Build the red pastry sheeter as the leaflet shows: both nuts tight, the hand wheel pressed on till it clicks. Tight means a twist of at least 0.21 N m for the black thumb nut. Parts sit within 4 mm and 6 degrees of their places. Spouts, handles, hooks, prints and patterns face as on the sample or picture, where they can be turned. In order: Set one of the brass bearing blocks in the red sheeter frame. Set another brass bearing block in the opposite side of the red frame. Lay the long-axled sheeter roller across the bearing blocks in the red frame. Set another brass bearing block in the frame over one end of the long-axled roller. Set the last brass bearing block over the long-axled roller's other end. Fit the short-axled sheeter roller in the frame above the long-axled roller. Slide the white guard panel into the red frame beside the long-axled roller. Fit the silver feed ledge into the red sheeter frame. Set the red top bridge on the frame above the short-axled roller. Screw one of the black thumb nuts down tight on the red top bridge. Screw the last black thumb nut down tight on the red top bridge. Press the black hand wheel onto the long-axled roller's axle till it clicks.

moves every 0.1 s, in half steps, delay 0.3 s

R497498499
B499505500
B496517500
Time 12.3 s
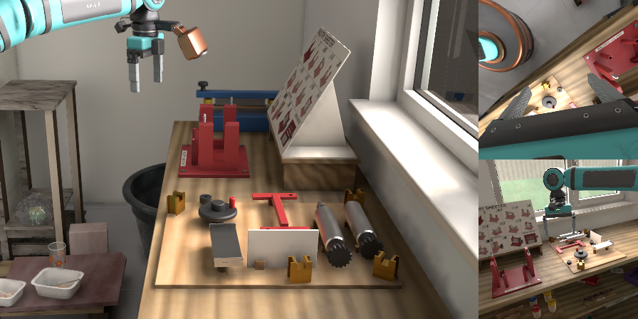C520 R444598633500600500536500593110

B493533500
B491545501
B490551501
B490550501
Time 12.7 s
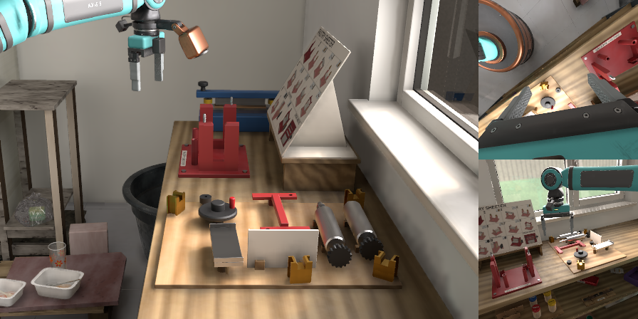C520 R445597640500600500536500593110

B491542500
B494528500
B497512500
hold
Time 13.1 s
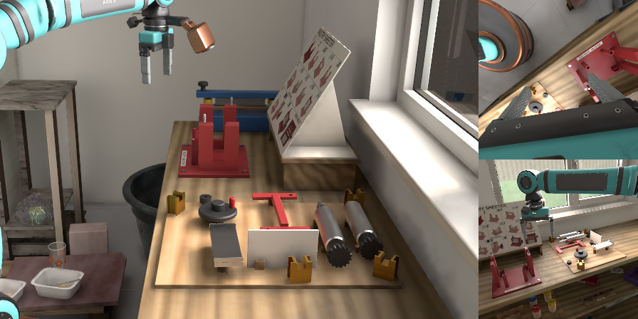C520 R449598663500600499536501593110

hold
hold
hold
hold
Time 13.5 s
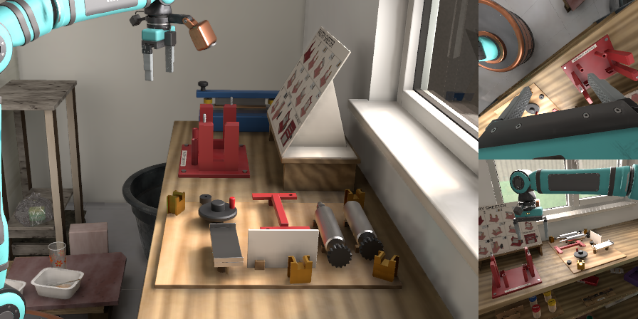C520 R448597663500600500536500593110

hold
hold
R500504488500494500460
R504512476500486500460
R508524460500474500460
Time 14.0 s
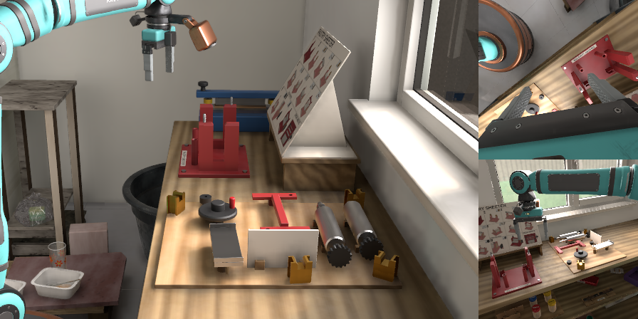C520 R448598664500600500536500593110

R513534445500464500460
R517542436500458500500
R518546430500454500500
R518546430501454497500
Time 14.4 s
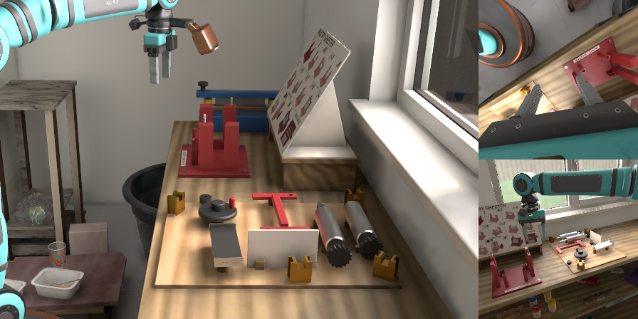C520 R450602657499600500520500598044

R517546428501452497500
R517546428501452497500
R517546428500452500500
R519546427500454500500
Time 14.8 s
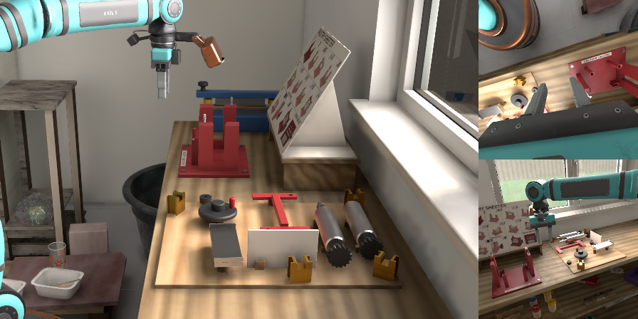C520 R454611646500600500493500600044

R519546427500454500500
R519546427499454498500
R518546430499452498500
R518546430499452498500
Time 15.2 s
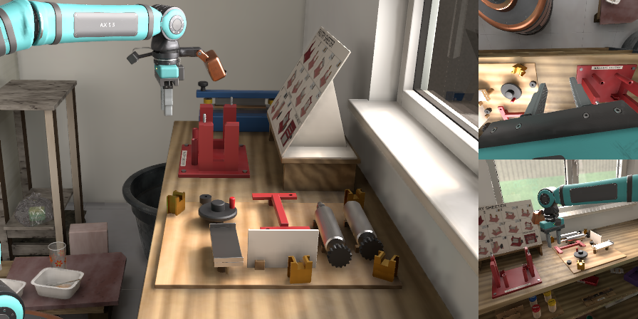C520 R457618635499600500469500595044

R518546430500452500500
R519546427500454500500
R519546427500454500500
R519546427499452498500
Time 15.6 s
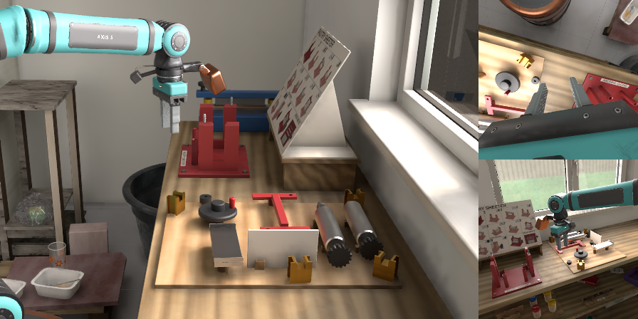C520 R460626623500600500444500583044

R517546428501452497500
R517548428500452500500
R517548433500456500500
R515556444500464500500
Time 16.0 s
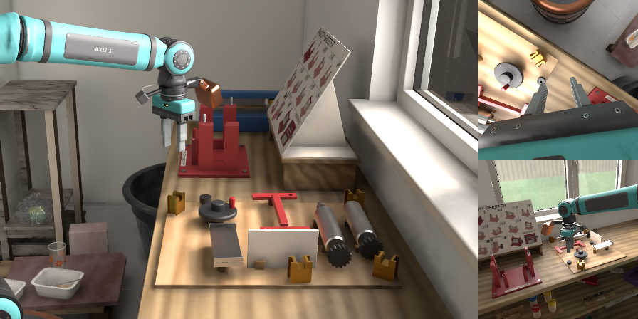C520 R463635611500600500423500564044

R510560459499472498500
R505554474
R502542487499492498500
R500524496
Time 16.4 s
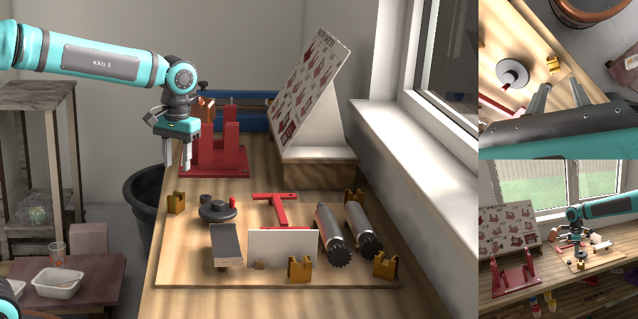C520 R466646601500600500410500543044

hold
R497502499500500500500
hold
hold
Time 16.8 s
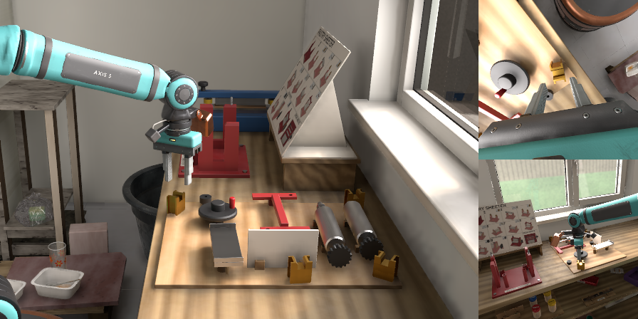C520 R466650600500600500409500541044

hold
hold
R499496498
R496494498
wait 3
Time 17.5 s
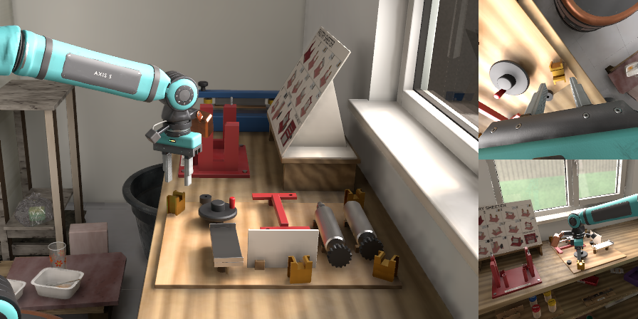C520 R466650599500600500409500541044

hold
R498508501
R498520504
R499530506
R498536504
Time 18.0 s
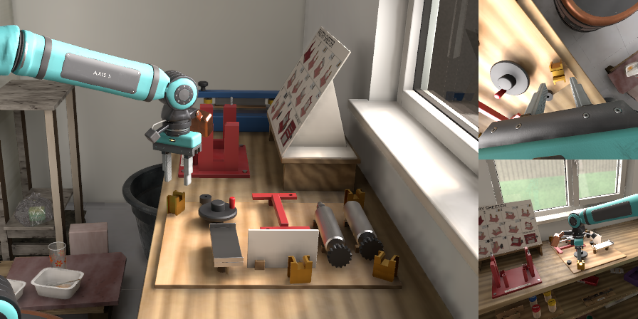C520 R466650599500600500409500541044

R497536502
R497534499
R497526499
R497518499
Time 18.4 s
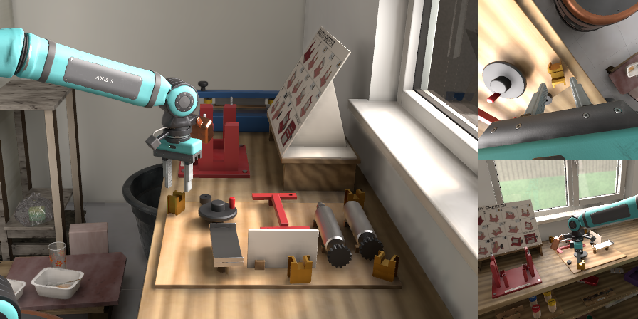C520 R466656600500600500409500541044

hold
hold
R499498498
R499498498500500500460
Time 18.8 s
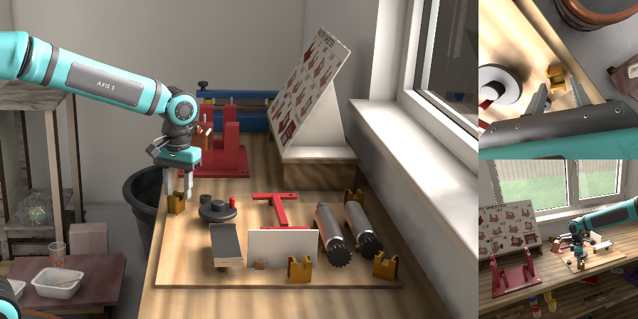C520 R466660600500600500409500541044

R499498498500500500460
R497498499500500500466
hold
hold
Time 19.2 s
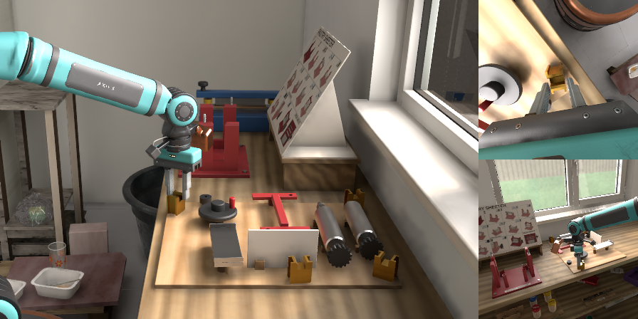C520 R466660600500600500409500541027

hold
R498478501
R500458507500504500500
R508434528502512499500
R517422551500524500500
R527418578500534500500
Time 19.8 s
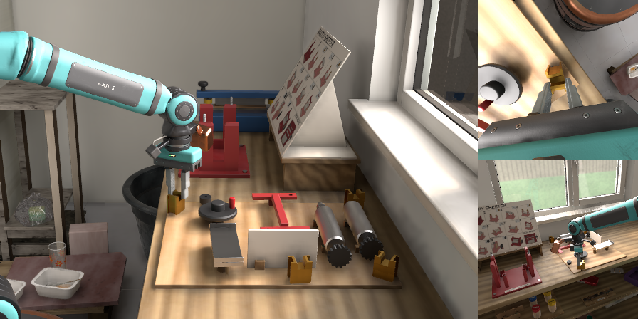C520 R466658601500600500409500542027

R533422592500542500500
R535424603500546500500
R536424605502548499500
R535424607502548499500
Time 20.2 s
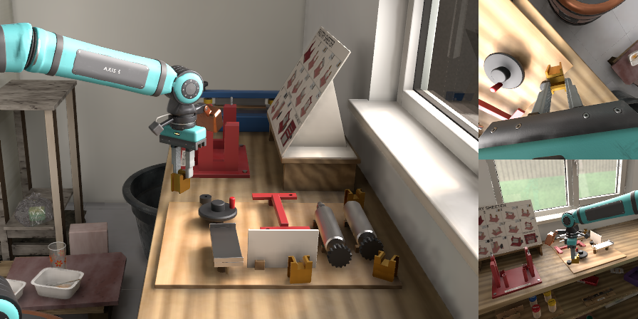C520 R471644614500600500420500560027

R535424607500548500500
R537426606500548500500
R537426606500548500500
R537426606502550499500
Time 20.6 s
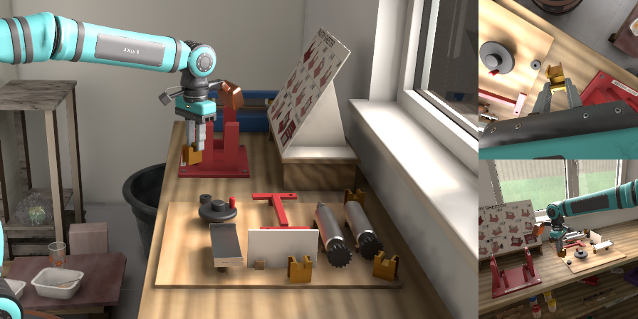C520 R477633630500600500437500578027

R534424606500550500500
R534426606500548500500
R533430604500546500500
R532450593502542499500
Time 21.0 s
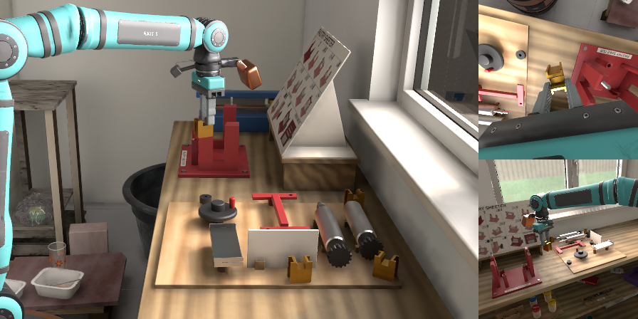C520 R485619650500600500466500594027

R526472580502536499500
R520506558500528500500
R513532541500520500500
R506542522
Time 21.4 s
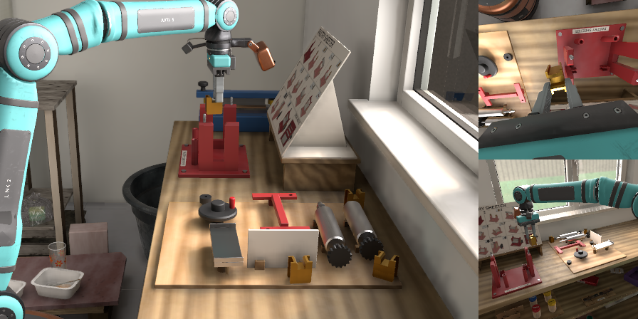C520 R490612664500600500487500599027

R501538509
R498520501
R497508499
hold
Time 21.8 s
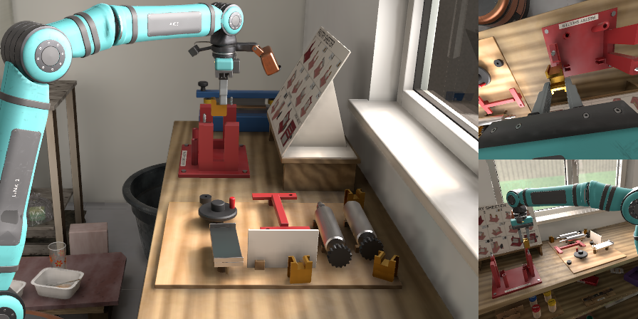C520 R493619670500600500496500600027

hold
hold
R499504498500502500500
R498514497
R498520497
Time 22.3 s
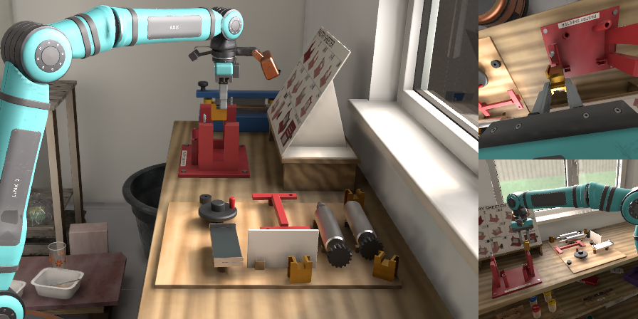C520 R493620670500600500496500600027

R496520498
R497520499
R497524499
R497532499
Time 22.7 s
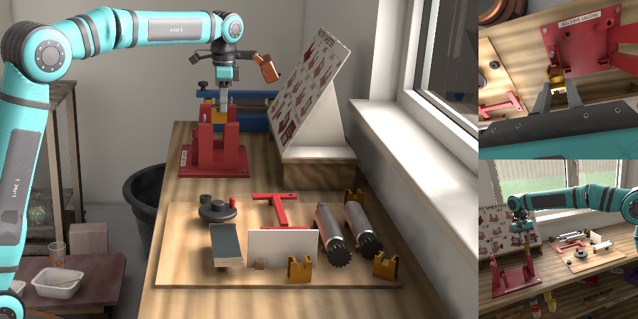C520 R493624670500600500497500600027

R497544499
R497552499
R499556498
R499556498
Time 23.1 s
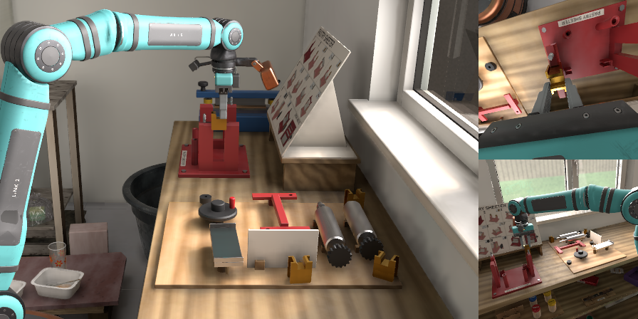C520 R493630670500600500497500600027

R499558498
R497558499
R497556499
R496550498
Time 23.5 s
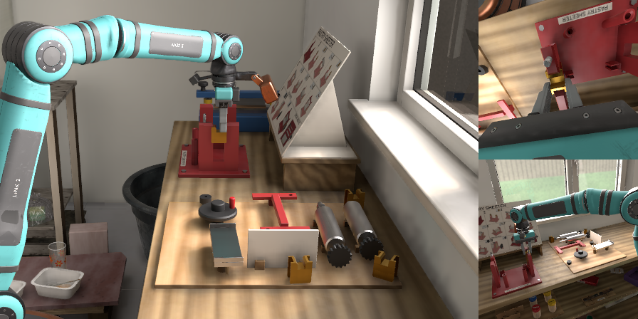C520 R493642670500600500497500600027

R497542499
R496532498
R497520499
R497508499
